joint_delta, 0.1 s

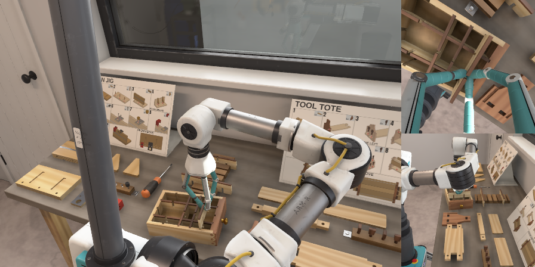R joints 114 28 -86 114 -74 95 -14, 402 -1 96, -1 0 -100, 19 -98 0, 1, tips 0 -9 199, 5 4 198, -4 4 199. Torso joints 218. Base. Camera -216 -365 831, 73 41 -55, 44 -89 -9

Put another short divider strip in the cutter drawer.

R495500496506490495504499t500512496i489493495m512491494
